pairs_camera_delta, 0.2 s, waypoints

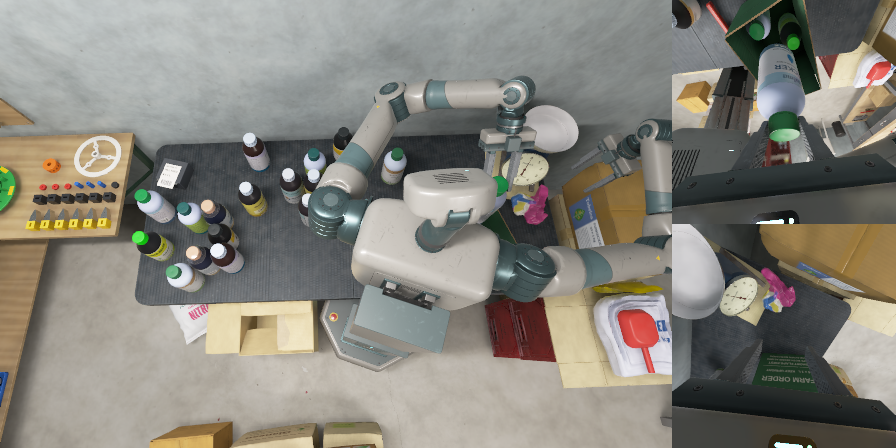R 845 -159 1228, -15 36 92, 25 91 -32, 80. L 458 -105 1020, 5 85 53, 100 -7 1, 53. Base. Camera 2279, -2 -32 -95

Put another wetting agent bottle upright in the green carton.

R: position x=+0 y=+0 z=+0 | L: position x=-6 y=+41 z=-15 rotation rx=+0.2 ry=+4.2 rz=+12.3 grip=-10 | base forward=+0 left=+0 turn_left=+0.0
